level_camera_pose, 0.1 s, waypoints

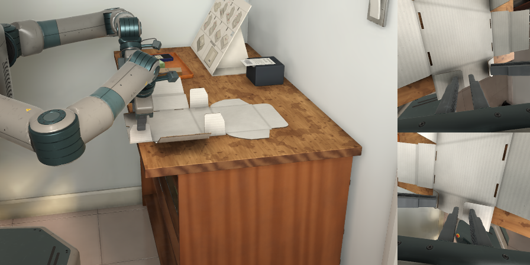R -173 638 1488, -12 82 56, 17 57 -80, 26. L -196 637 1604, 11 82 -56, 17 -57 -80, 26. Base. Camera 682, 0 41 91, 100 0 0
R457660622488582556517557420026 L451659651511582444517443420026 B500500500

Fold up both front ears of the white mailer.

R457662623488583555517556419026 L451662650512583445517443419026
